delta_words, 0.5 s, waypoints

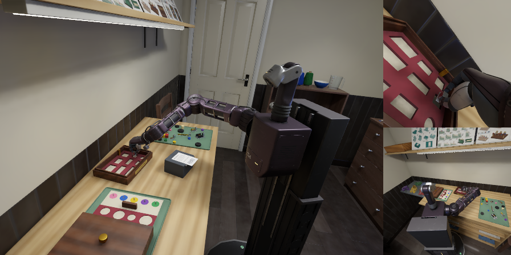R -259 626 1023, -16 97 20, -94 -21 27, 2, tips 12 29 104, 13 50 105, 5 38 53, -9 35 47, -18 35 43. Base. Camera 669, 3 41 91, 100 -8 0

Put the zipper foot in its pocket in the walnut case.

R right 3 down 7 near 3 close 2t501512496i502489496m500500500r500500500l500500500
